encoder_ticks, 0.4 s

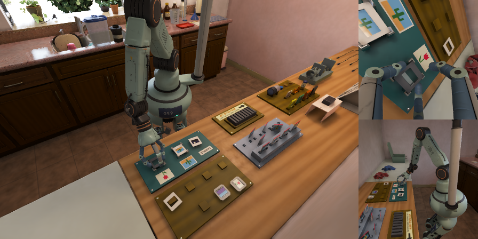R joints 28 29 129 -71 -32 88, 456 -122 38, 56 22 -80, 68 -67 30, 56, tips 0 -37 147, 29 17 146, -32 19 147. Torso joints 291. Base. Camera 904 -124 694, -72 15 -68, 20 98 1
2364,2379,3513,1239,1685,3044,56,0,-37,147,29,17,146,-32,19,147,291,0,0,2048

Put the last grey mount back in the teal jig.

2364,2394,3511,1259,1681,3021,52,0,-35,146,29,17,146,-29,16,146,291,0,0,2048
